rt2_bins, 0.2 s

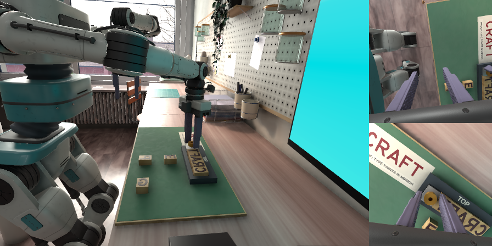R 526 -26 794, -1 0 -100, 53 -85 0, 40. L 281 41 950, 0 0 -100, 100 9 0, 58. Base. Camera 458 -713 1104, 5 94 -32, 100 -4 4

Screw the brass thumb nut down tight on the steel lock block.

0 128 128 128 128 128 130 212 128 128 128 128 128 128 140 128 128 128
